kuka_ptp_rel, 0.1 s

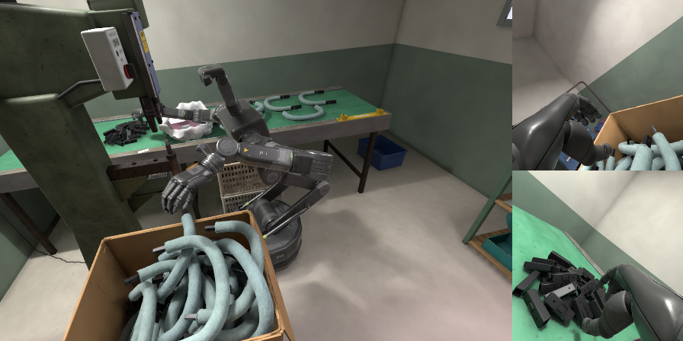R joints 64 63 -25 79 10 -70 58, 625 -673 863, 30 -42 -86, 47 -72 52, 40, tips 15 10 124, 15 85 125, 6 43 74, -10 40 67, -22 40 60. L joints 85 115 -43 127 60 -55 55, 446 518 1018, 52 24 -82, -74 -35 -57, 47, tips 15 -16 124, 21 -78 125, 4 -78 125, -12 -78 122, -27 -81 109. Torso joints 111. Base. Camera 390 1102 1494, -26 -78 -57, -93 36 -7

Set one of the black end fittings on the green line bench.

R: PTP_REL {A1 3.31, A2 -4.26, A3 -1.44, A4 -6.63, A5 -3.96, A6 -0.15, A7 1.35}
R: GRIP(30.0)
L: GRIP(46.3)
